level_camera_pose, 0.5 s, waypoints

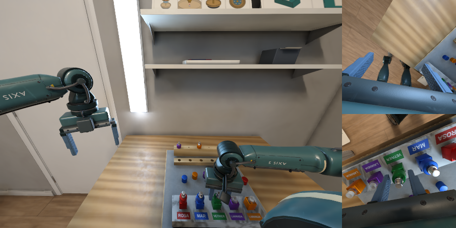R 174 454 265, 0 100 0, -99 0 17, 40. L -246 246 304, 0 100 0, 91 0 41, 110. Base. Camera 551, 0 40 92, 100 0 0
R544613316500600500401500517040 L439562326500600500591500541110 B500500500

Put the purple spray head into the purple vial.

R544608316500600500401500517040
